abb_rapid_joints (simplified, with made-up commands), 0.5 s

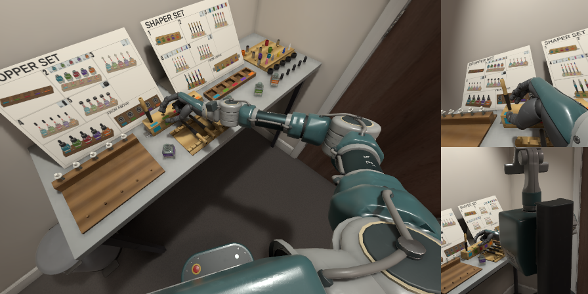R joints 59 43 -79 95 -3 9 120, 575 54 97, -4 89 -45, 87 25 42, 24, tips 15 27 124, 23 67 125, 6 67 125, -10 40 66, -21 39 60. Torso joints 644. Base. Camera 122 -21 533, 53 -14 -83, -25 -97 0
MoveAbsJ [58.5,43.1,-79.5,94.6,-3.1,9.2,120.4], v10, fine, tool0;
g_MoveTo 24.4;
Set_thumb [15.1,27.3,124.3];
Set_index [23.2,66.7,125.0];
Set_middle [6.2,66.6,125.2];
Set_ring [-9.5,39.7,66.3];
Set_little [-21.4,38.9,59.7];
Set_torso [644.1];
Set_base [0.0,0.0,0.0];

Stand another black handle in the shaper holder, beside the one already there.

MoveAbsJ [73.0,42.5,-91.7,87.4,-14.8,26.9,124.8], v150, fine, tool0;
g_MoveTo 25.1;
Set_thumb [15.2,27.1,124.3];
Set_index [23.3,67.1,125.0];
Set_middle [6.2,65.9,124.8];
Set_ring [-9.5,39.7,66.4];
Set_little [-20.8,38.8,59.3];
Set_base [0.1,-0.1,0.0];
